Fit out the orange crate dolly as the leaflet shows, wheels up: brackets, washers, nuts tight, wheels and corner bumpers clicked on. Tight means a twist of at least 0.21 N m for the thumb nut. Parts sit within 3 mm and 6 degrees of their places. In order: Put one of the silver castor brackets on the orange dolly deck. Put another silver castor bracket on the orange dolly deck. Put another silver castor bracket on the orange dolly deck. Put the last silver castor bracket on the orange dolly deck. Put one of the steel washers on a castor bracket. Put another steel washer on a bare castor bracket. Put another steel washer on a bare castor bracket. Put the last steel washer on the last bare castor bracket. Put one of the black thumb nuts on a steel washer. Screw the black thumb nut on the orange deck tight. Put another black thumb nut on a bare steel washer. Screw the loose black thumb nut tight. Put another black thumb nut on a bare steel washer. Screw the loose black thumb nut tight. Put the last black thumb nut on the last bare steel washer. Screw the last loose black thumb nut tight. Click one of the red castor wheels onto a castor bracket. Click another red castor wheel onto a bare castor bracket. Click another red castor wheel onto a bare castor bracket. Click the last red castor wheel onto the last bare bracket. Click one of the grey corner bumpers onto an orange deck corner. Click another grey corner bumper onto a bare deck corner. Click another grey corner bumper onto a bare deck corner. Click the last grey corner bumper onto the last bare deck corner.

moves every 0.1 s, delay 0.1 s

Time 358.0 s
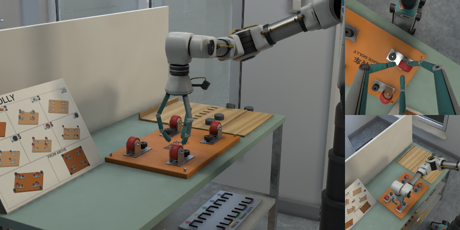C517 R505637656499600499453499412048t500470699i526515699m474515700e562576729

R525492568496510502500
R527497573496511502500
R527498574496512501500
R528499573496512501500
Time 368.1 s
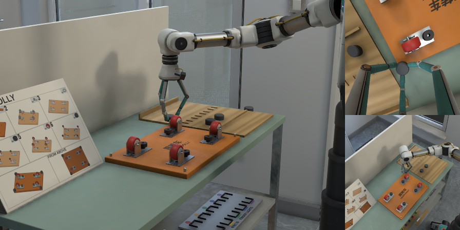C517 R496649752500600500401500489034t500477699i520512699m480512699e587571765

R501507499500500500500
hold
hold
hold
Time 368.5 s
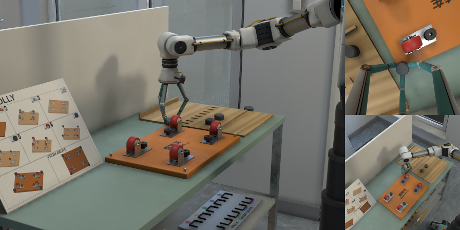C517 R496652752500600500401500489034t500477699i520512699m480512699e587572764

hold
R502500499t500525491i469483487m532481486
R502502499t500540483i451473473m549471472
R502505499t500544480i446469467m555467466
R502508499i445469466m555466465
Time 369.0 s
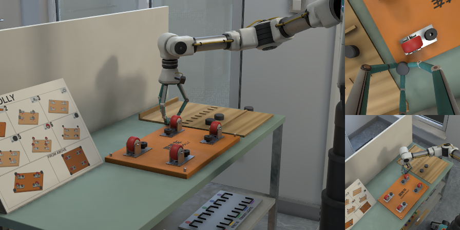C517 R496652752500600500401500489033t500478698i520512698m480513699e587572764

R501511499m555465465
R501512499
R501516499
R501519499
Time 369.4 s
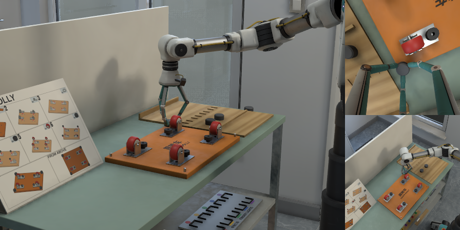C517 R496654752499600500401499489032t500479697i520512698m480513698e587573763

R501518500t500543480i446469467m555467466
hold
R501511499
R501506499
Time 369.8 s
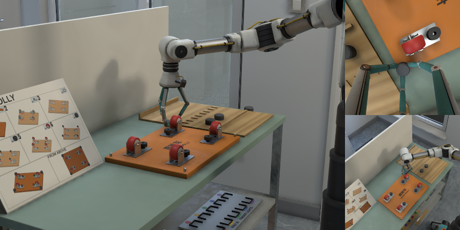C517 R496655752499600500401499489030t500480696i520511697m481512697e587574763

R501502499
R501500499
R501499499
hold
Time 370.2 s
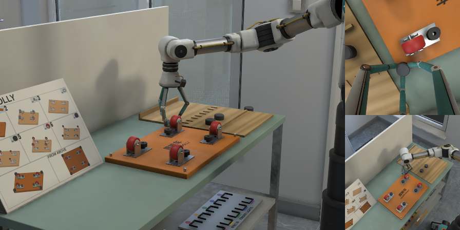C517 R496655752500600500401500489031t500480696i520511698m481512697e587573763

hold
hold
R501497499t500535486i453473475m547472475
R501495499t500529490i461478481m539476481
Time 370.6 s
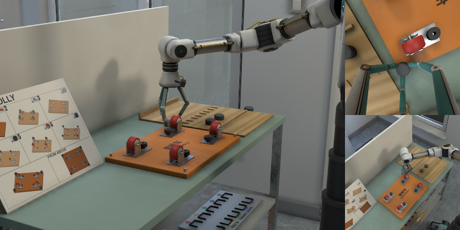C517 R496655752500600500401500489031t500480696i520511698m481512697e588573763

Rt500525492i465480485m535479485
R501495499t500522493i469482487m531480487
Rt500520494i471484488m529482488
Rt500519495i473485489m527483489
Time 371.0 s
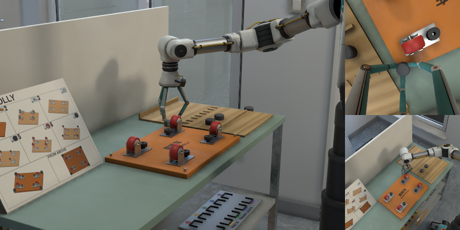C517 R496655752500600500401500489032t500479697i520511698m480512698e588573763

Rt500518495i475485490m526483490
Rt500517495i475486490m525484490
R501498499i476486491m524484491
hold
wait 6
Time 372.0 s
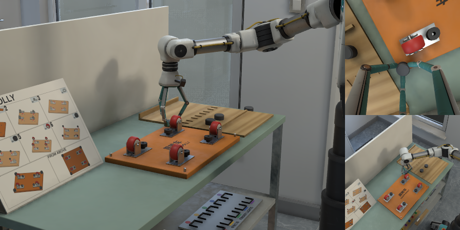C517 R496655752500600500401500489032t500479697i520511699m480512698e588573763

Rt500516495i477487491m523485491
Rt500508498i489494496m511493496
Rt500499500i500500501m500500501
Ri501500500m499500500
Rt500499500i501500500m499500500
Rt500498500i501501499m499500499
Rt500497500i502501500m498501500
Rt500493501i505503500m495502500
R501499498m495502500
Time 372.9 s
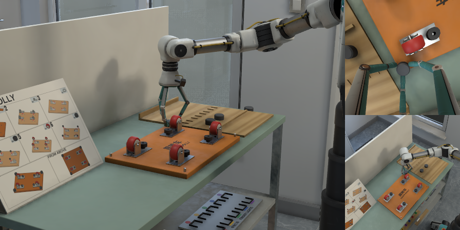C517 R496654752500600500401500489040t500475697i524513699m478514699e588573763

Rt500496501m496501500
Rt500498501
R501491499m499500501
R502479499t500498501i501501501m498501501
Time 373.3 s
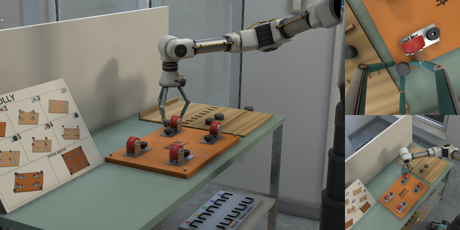C517 R496655752500600500401500489051t500468699i528516699m473516699e588573763

R511470502i501501500
R525467507
R542474513
R556484518
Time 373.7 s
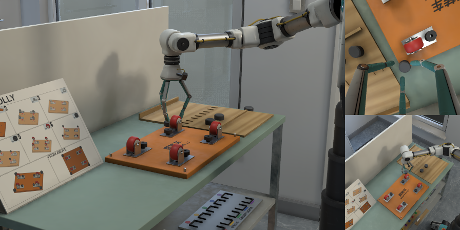C517 R499647753500600500401500489054t500466700i529516699m471517700e590571767

R564492520
R568497520
R566499520
R563502519
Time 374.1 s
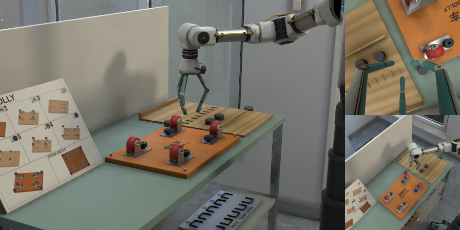C517 R517644760499600500401499489054t500466700i529517699m471517700e608568777

R550508514e545483516
R533515509
R517515503
R507510501
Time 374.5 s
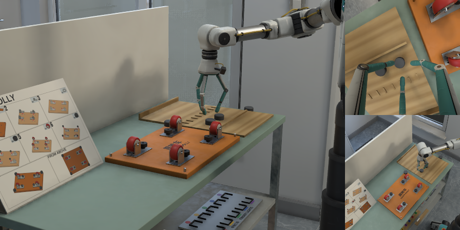C517 R534646765499600500401499489054t500466700i529517699m471517700e624563784

hold
R502501499
hold
hold
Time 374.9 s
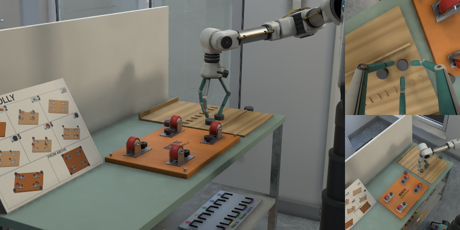C517 R536649766500600500401500489054t500466700i529517699m471517700e625563784

hold
hold
R500505499
R500512499
R500517498
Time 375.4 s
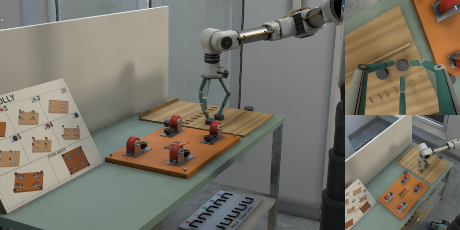C517 R536650766500600500401500489054t500466700i529517699m471517700e625563784

R500517498
R501511498
hold
hold
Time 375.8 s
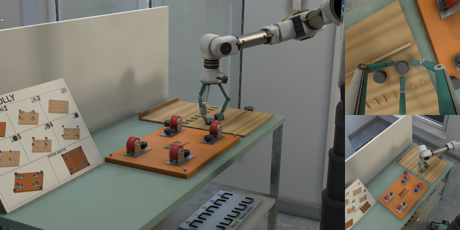C517 R536655766500600500401500489054t500466700i529517699m471517700e624565783

R501500499
Rt500504500i498499501m503498500
Rt500509500i493496501m508496500
Rt500513500i490494500m511494500
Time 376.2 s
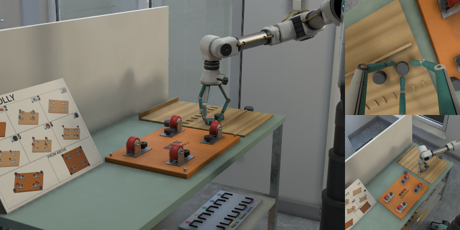C517 R536656766500600500401500489053t500467700i529516699m472516700e624565783

Rt500513500i489493500m511494500
Rt500504498i495497498m504497498
Rt500508496i488493495m511492495
Rt500513494i481489492m519488492
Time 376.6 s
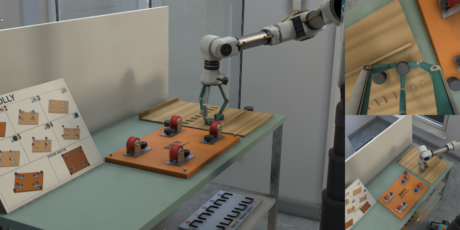C517 R536656766500600500401500489036t500477700i522513701m479513701e624565783

Rt500515495i481489493m520489493
hold
hold
R500496499t500513497
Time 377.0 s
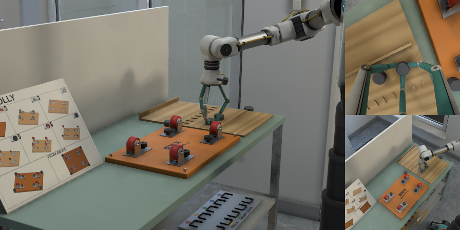C517 R536656766500600500401500489034t500478698i521512699m479512699e624565783

R500486498
R500475496
R498465485500499500500
R495463471500498500500
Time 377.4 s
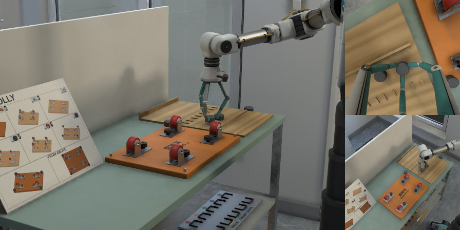C517 R535652765500600500401500489034t500477699i521512699m479512699e625564783

R490469453500496500500
R486478438500495499500
R484486429500495499500
R484489426500495500500e462516484
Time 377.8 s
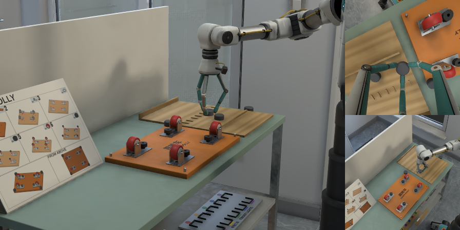C517 R532643751500600500401500485034t500477699i521512699m479512699e620565782

R484491425500494500500e460516481
R484491425500494500500e458516478
R484492424500494500500e456517474
R484492424500494500500e455516471
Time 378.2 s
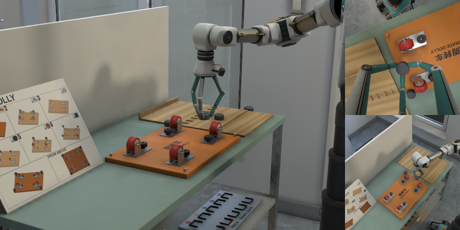C517 R528640727500600500402500478034t500477699i521512699m479512699e607570776

R484492424500494500500e454515468
R484492425500494500500e454513465
R484492425500495501500
R485494424500495501500
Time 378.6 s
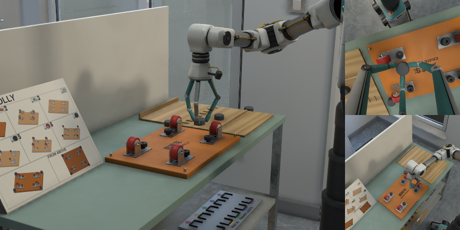C517 R522638703501600500404501472034t500477699i521512699m479512699e592575765

R485494424500495500500e456507456
R485495424499494500500i482488493e454495457
R486497424499494500500e456491456
R486498424500494501500
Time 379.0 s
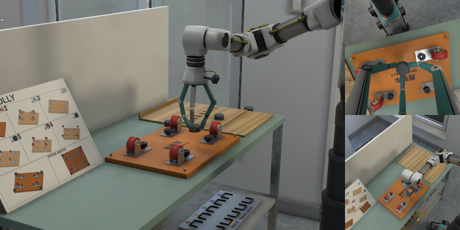C517 R517637676501600500406501466034t500477699i521512699m479512699e573577747

R487498424500494501500
R487499424500494501500
R487500425500494500500
R488504428499495500500
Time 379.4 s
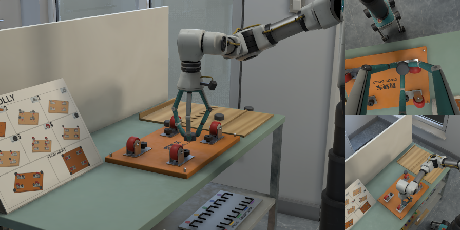C517 R514636655500600500408500460034t500477699i521512699m479512699e564576733

R490513438499496501500
R492523452499497501500
R496529470
R498528485
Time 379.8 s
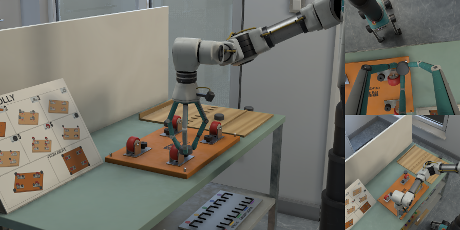C517 R510641636501600500410500456034t500477699i521512699m479512699e558578716

R500520494500499501500
hold
hold
hold
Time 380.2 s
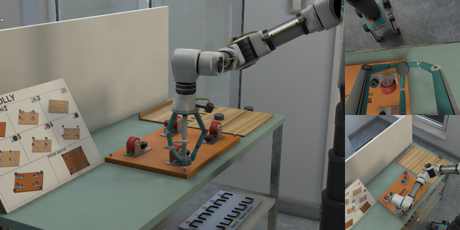C517 R510648634500600500411500455034t500477699i521512699m479512699e559581712

hold
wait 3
R501503500
R501507500501500499500e499499499
R501511500
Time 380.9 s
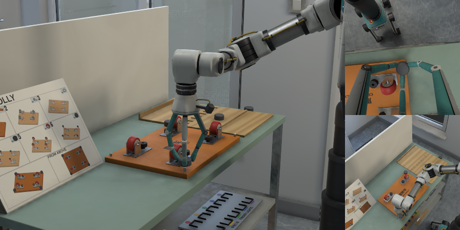C517 R510648634500600500411500455034t500477699i521512699m479512699e559581712

R500511499
hold
R501504499
hold
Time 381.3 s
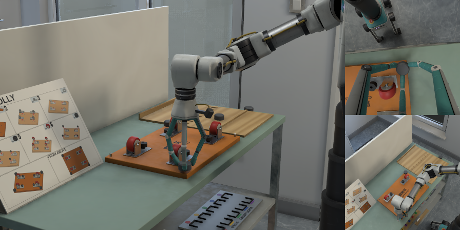C517 R510652634501600501411501455034t500477699i521512699m479512699e559581711

hold
hold
hold
hold
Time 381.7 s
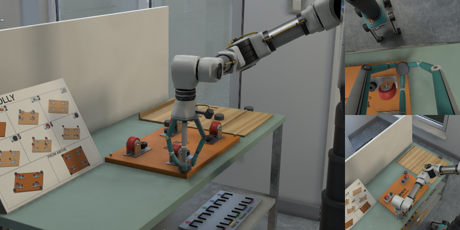C517 R510652634501600501411501455034t500477699i521512699m479512699e559581711

hold
hold
hold
R501501499t500525491i468481486m534481484
R501503500t500541483i451471472m551471470
